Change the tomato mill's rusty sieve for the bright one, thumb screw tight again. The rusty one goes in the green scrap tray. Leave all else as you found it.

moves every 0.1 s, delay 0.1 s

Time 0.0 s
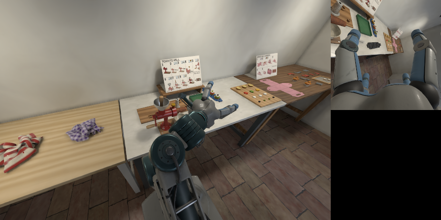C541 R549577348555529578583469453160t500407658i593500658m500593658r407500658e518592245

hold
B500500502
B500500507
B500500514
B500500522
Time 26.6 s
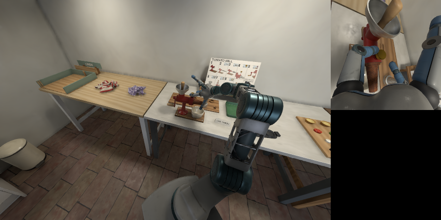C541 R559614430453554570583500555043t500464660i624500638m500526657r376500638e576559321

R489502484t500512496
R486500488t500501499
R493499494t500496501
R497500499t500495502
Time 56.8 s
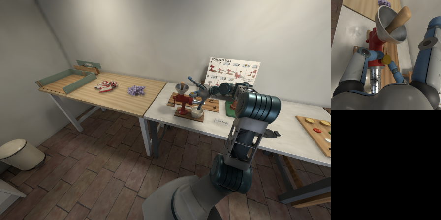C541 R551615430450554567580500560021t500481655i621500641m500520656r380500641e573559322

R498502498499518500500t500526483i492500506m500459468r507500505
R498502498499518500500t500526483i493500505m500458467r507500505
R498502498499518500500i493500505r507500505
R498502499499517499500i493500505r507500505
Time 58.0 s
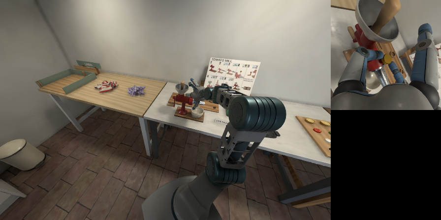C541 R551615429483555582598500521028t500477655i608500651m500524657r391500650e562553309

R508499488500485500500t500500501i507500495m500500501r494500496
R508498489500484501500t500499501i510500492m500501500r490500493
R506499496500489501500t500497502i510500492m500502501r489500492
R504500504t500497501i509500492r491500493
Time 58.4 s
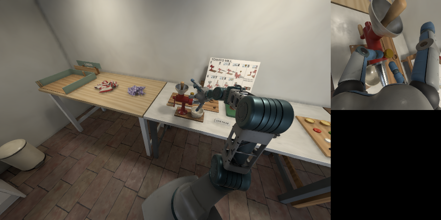C541 R554615424466555577592500540030t500477656i615500645m500525657r384500645e568554310

R504500513t500498501i507500494r494500495
R508500518
R508500520r498500498
R506500523
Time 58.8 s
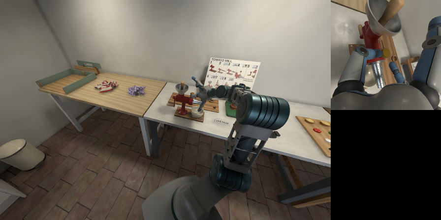C541 R556615429464555575590501543038t500470658i623500639m500526658r377500639e570556317

R502501525
R500501520t500513497e501505511
R495500508t500514496e499502504
R491499500t500512496
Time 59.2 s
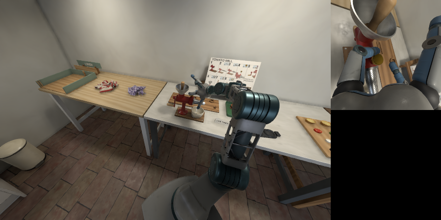C541 R554615437464555575590501543038t500469659i623500639m500526658r376500638e570558322

R487500495
R484500489t500505498
R484500484t500499500
R486500481t500495502
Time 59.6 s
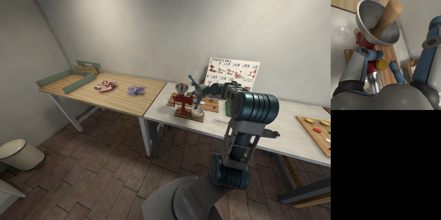C541 R549615434465555576591500542028t500480655i623500639m500526658r376500638e566556317

R492500480
R495501478500499500500t500496501m500495498
R499501479m500487495
R501501483m500481494
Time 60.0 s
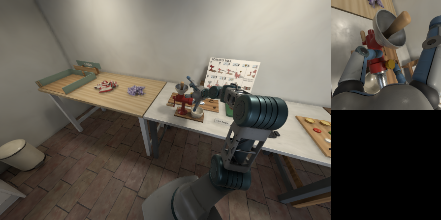C541 R547615426465554577591499542049t500474657i623500639m500542662r376500638e566554309

R505500491m500478493
R510500498m500480493
R514501506m500484494
R518500512m500494498
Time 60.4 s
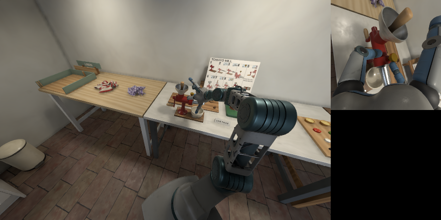C541 R550615423464554576591500542029t500473657i623500639m500521655r376500638e568554309

R518500516m500505502
R516500519m500509504
R509500521
R507500524t500503500
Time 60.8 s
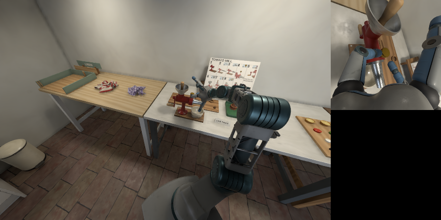C541 R557615430463555575590501544036t500468658i623500638m500524656r376500638e571556318

R504502525t500509499
R501502519t500515496
R497501508t500516495
R491500501t500515495
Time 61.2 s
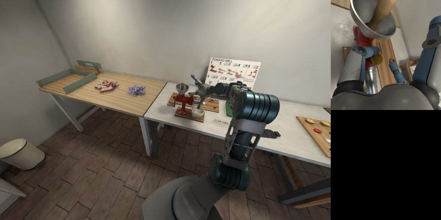C541 R555615437463555575590501543039t500468659i623500638m500526657r376500638e570558322

R487500494t500512496
R483500488
R481499482t500502499
R484500480t500495502
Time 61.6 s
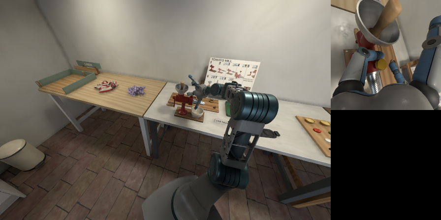C541 R549615434464554576591500542025t500482655i623500638m500526657r376500638e566555317

R489500479t500493502
R493501477t500494502
R498501478m500485495
R501502482m500477494
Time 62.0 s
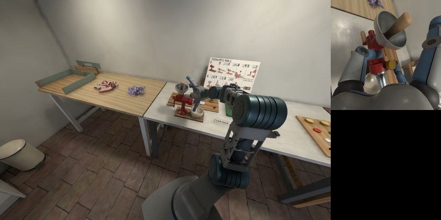C541 R546615426465554577591499541051t500475657i623500638m500545662r376500638e565554309

R505502491m500474492
R510500499m500477492
R515500507m500481493e511504508
R519500512
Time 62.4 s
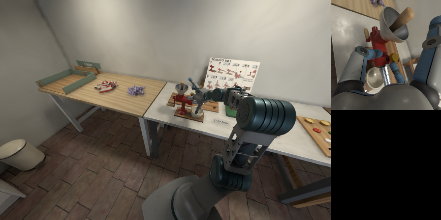C541 R550615423465554576591500542028t500474657i623500638m500521655r376500638e568554309

R520500516m500503501
R516500520m500510504
R509501522m500511504
R508500524m500507503
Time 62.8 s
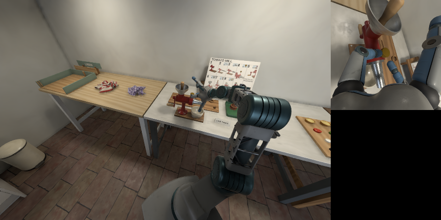C541 R556615430463555575590501544033t500469658i623500638m500522655r376500638e571557317

R504501526t500508498
R502502520t500514497
R497501508t500516496
R491500500t500515495
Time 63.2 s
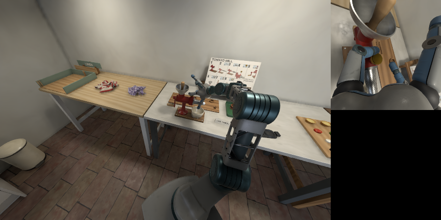C541 R555615437463554575590501543040t500467659i623500638m500526657r376500638e570558322

R486500494t500512496
R482500488t500508497
R481500482t500503499
R484500480t500496501
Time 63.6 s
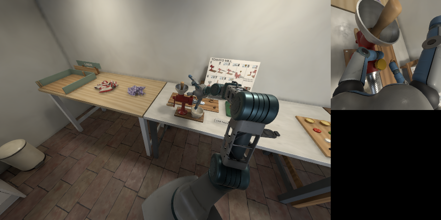C541 R548615434464554576591500542026t500481655i623500638m500526657r376500638e566556317

R489500479t500493502
R493501478m500493498
R497501478t500496502m500485496
R501502482t500498501m500477494
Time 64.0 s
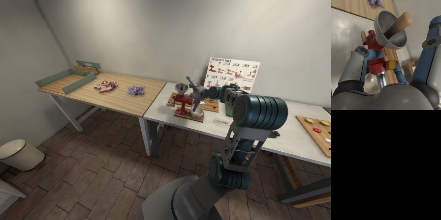C541 R546615426465554577591499541051t500475657i623500638m500545662r376500638e565554309

R509501492m500474492
R518501501m500476492
R519501504m500482493
R513500503m500498499
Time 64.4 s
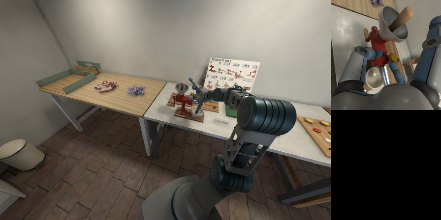C541 R552616423465554576591500542027t500473658i623500638m500519655r376500638e568554309

R506500501m500507503
Rm500510504
hold
hold
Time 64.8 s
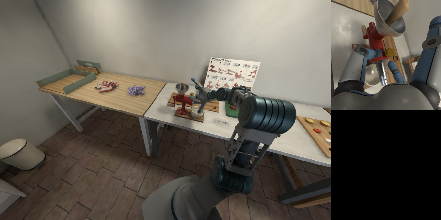C541 R554616424464554576591500542032t500473658i623500638m500524657r376500638e569554310

R501499504
R503499510
R507500516
R510501519
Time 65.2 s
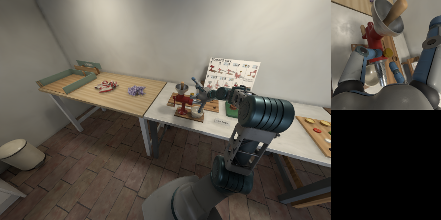C541 R555615427464554576591500543033t500473658i623500638m500526657r376500638e570555314

R509501520
R508501524t500504499
R503502525t500511497
R500502518t500517496
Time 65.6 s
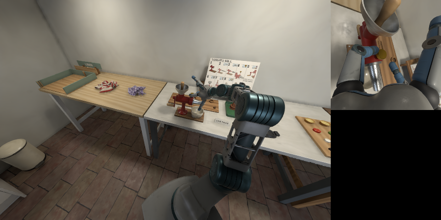C541 R556615435462554575590501545046t500461660i623500638m500526657r376500638e571558322

R495500507t500517495
R491500499t500514495
R486500493t500511496e495497489
R482500487
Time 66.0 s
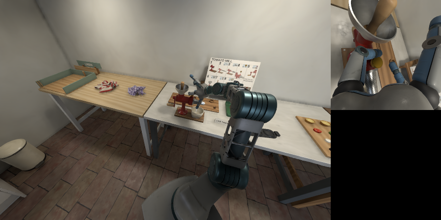C541 R552616437464554576591500543029t500478656i623500638m500526657r376500638e568557321

R482499481t500500501
R485500479t500494502
R490500479t500493502
R494501477t500494502
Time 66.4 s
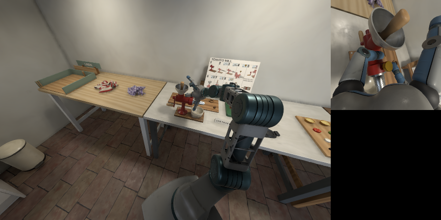C541 R546615429465554577591500542040t500478656i623500638m500537660r376500638e566555312

R498502479t500497501m500483495
R502502484m500476494
R507501492m500474492
R511500500m500477492
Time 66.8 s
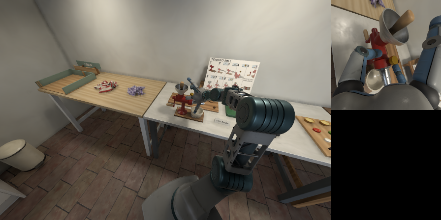C541 R548615423465554577591500542041t500474657i623500638m500534660r376500638e566554308

R516500508499499500500m500482493
R519500514m500495498
R519501517m500507503
R515501520m500510504
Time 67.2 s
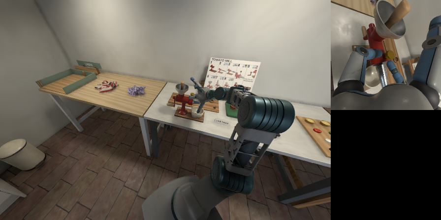C541 R555615427464555576591500542024t500473657i623500638m500516653r376500638e570556314

R509500521m500508503
R507500524t500504499m500505502
R503501524t500511498
R501501518t500516496
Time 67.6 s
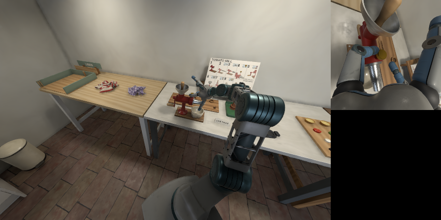C541 R556615434463555575590501544045t500461660i623500638m500526657r376500638e571558322

R496500507t500517495
R490500500t500515495
R486500492t500512496
R482500486
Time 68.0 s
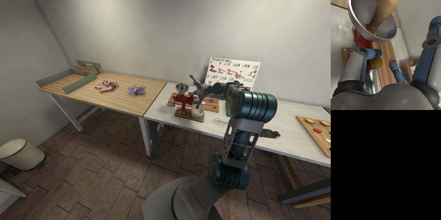C541 R552616437464555576590500543030t500478656i623500638m500526658r376500638e568557321

R482500482t500502499
R484500480t500495502
R490500479t500492503
R494501477m500492497
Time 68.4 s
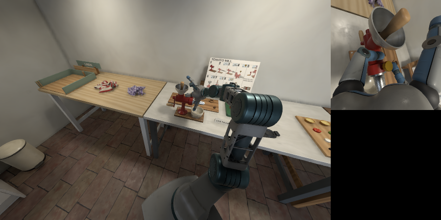C541 R546615429465554576591500542039t500479656i623500638m500537661r376500638e565554313

R499501479t500496501m500483495
R501501484m500476493
R506501493m500474492
R512501500m500477492
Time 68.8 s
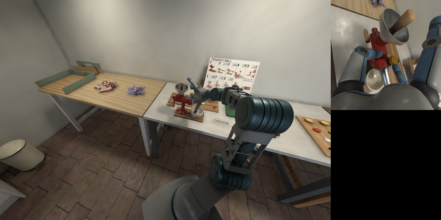C541 R548616423465555576591500542042t500474658i623500638m500534659r376500638e566554308

R516500508m500483494e511504509
R519500513m500492497
R519500517m500506503
R515501520m500510504
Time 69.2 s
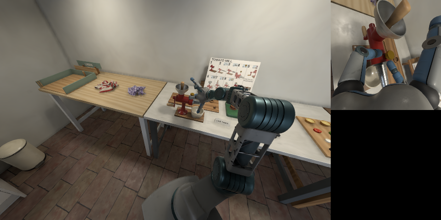C541 R555616427465555576591500542023t500473658i623500638m500515653r376500638e570556314

R508500521m500510504
R507500524t500504499
R503501525t500510498
R501502518t500516496
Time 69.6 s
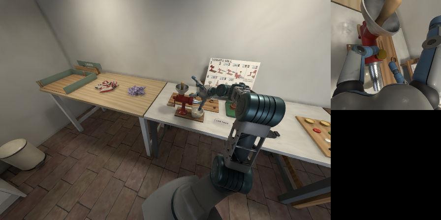C541 R556616434462555575590501545045t500461660i623500638m500525657r376500638e572558321

R496500507t500517495
R490500500t500515495
R485500493t500512496
R482499487
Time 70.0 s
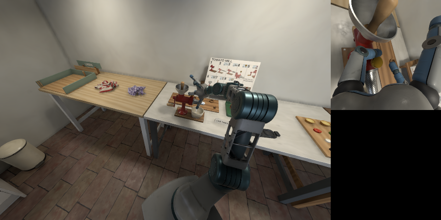C541 R552616437464555576591500543029t500478656i623500638m500526657r376500638e568557321

R482499481t500502499
R485500479t500494502
R490500479t500492503
R494501477m500492497
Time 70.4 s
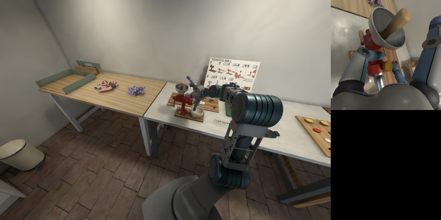C541 R546615430465554576591499542040t500478656i623500638m500537661r376500638e565555313

R500502478m500483495
R506501482m500475493
R514500493m500472491
R522500503500498500500t500495500m500481492
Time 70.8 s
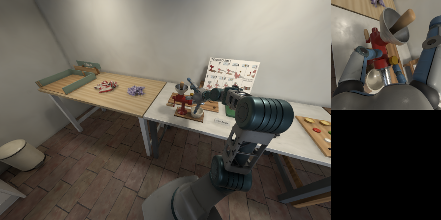C541 R548616423465554576591500542040t500474658i623500638m500533659r376500638e567554309

R518501507500493500500m500492495
R507501507499488501500m500506502
R500500510499486501500t500499500m500510504
R498500512500486500500t500501500m500507504
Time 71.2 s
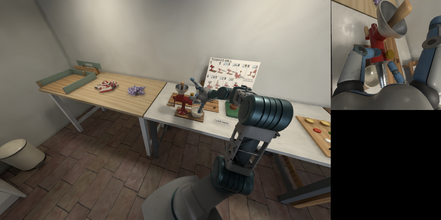C541 R553616425456555571585500553035t500469658i623500638m500523655r376500638e573557318

R497501512501489500500t500506498i499500501m500496499r501500501
R497501509501492500500t500505500i501500499m500497501r500500499
R498500506500495500500t500508500m500495500
R499500503t500510496i498500502m500485494r502500502
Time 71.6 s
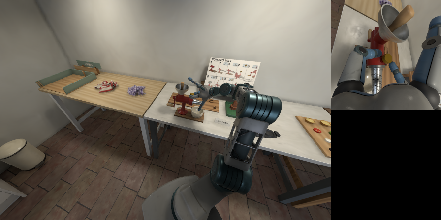C541 R552616430446555564576500565031t500474657i623500638m500524657r377500639e577562326

Rt500522488i495500504m500467480r504500503
Rt500528481i493500506m500457467r506500505
Rt500527483i493500505m500459468r507500505
Rt500526484i493500505r507500505
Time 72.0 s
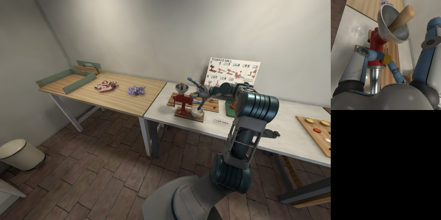C541 R552616430445555563575500566020t500481655i618500643m500520655r381500642e577562326

Ri493500505r507500505
Ri493500505r507500505
Ri493500505r507500504
R499499499i493500504r507500504
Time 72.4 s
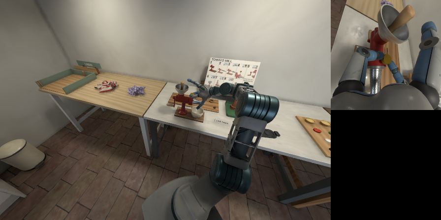C541 R552616430445555563575500566020t500481655i610500649m500520655r389500648e577562326

Rt500525484i493500504r506500504
Ri493500504m500459468
Ri494500503r504500503
Ri494500503r506500503
